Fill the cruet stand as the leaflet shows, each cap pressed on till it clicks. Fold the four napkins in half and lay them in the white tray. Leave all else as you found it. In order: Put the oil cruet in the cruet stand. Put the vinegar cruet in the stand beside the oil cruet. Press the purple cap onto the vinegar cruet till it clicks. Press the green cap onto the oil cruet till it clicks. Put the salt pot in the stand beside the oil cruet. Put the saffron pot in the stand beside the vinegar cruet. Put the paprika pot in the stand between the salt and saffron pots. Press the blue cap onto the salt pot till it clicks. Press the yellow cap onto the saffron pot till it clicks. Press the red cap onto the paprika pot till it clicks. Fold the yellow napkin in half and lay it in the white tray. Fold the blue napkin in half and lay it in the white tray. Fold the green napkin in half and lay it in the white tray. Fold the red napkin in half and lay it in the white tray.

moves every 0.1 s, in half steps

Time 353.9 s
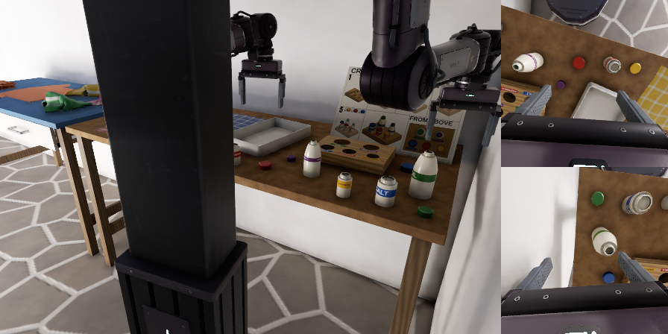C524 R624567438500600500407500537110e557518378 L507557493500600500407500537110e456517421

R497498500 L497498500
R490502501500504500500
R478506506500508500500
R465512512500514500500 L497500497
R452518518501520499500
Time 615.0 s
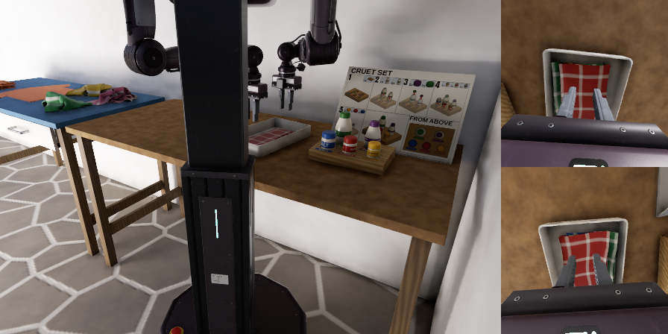C524 R532580572500600500576500435028e548516494 L498580533500600500424500566028e427520479

R463496480500510500540 L455496493500508500540
R442494472500514498540 L430496488502512500540
R430494466500516498540 L414498484502516500540
R423494463500516500540 L406498485500516500540
R423496463500516500532 L406496487500516500529
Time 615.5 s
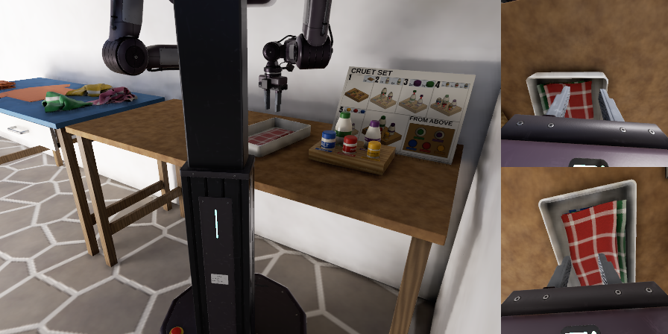C524 R516579564500600500566500425052e541518487 L479579530500600500433500574055e417518467

R427496464500518500500 L408496488500516500500
R427496464500518500500 L410498488500518500500
R425496464500516500500 L410498486500518500500
R425498462500516500500 L408496486500516502500
R427496462500516502500 L408496488500516502500
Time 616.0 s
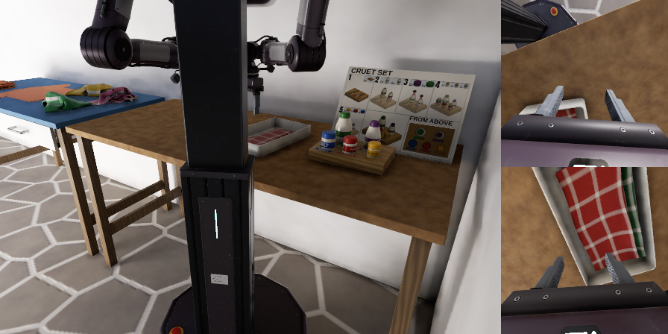C524 R495578555501600500553499415070e536519482 L453578527501600500446500584069e415512450

R427496462500516502500 L410496490500516500500
R427496462500516500500 L410496488500516502500
R429496464500516500500 L414496488500516502500e547498489
R442496470500514502500 L428496490500514502500e547504503
R460498481500508502500 L451498494500510502500e535502506
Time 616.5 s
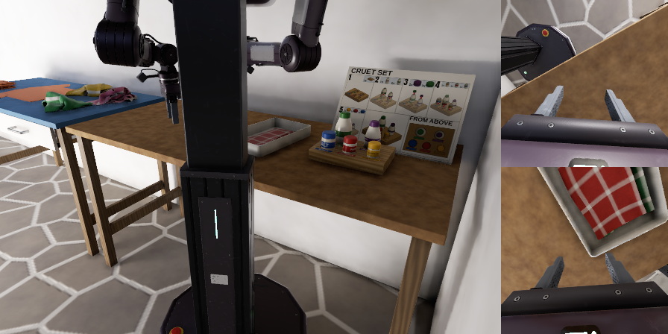C524 R476577545500600500540500408070e532519481 L429578524501600500460500592069e428510443

R481498488500504500500 L475498497e517500506
Le507500505
L502498498500500500500
hold
hold
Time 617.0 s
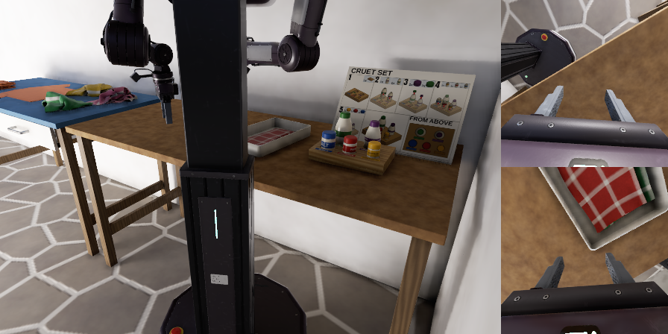C524 R473577544500600500538500407070e531519481 L426577524501600500462500592069e431510444

hold
hold
R504500498 L504500498
hold
L504498498
hold
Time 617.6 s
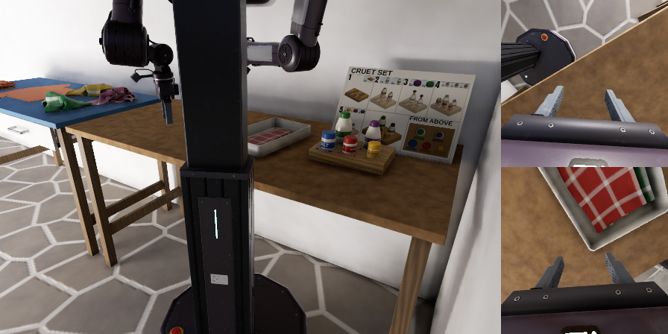C524 R473577544500600500538500407070e532519481 L426578524501600500462500592069e430510443

hold
hold
hold
hold
hold
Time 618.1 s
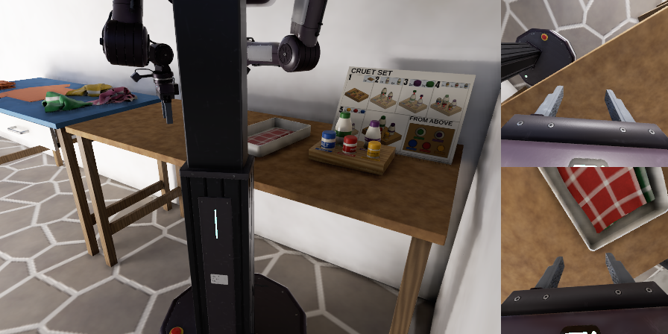C524 R473577544500600500538500407070e532519481 L426577524501600500462500592069e430510444

hold
hold
hold
hold
hold
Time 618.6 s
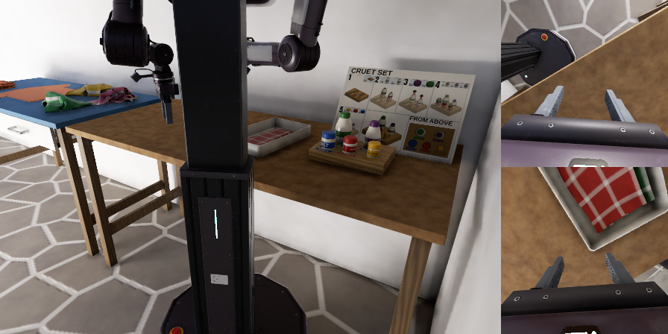C524 R473577544500600500538500407070e532519481 L426577524501600500462500592069e430510444

done
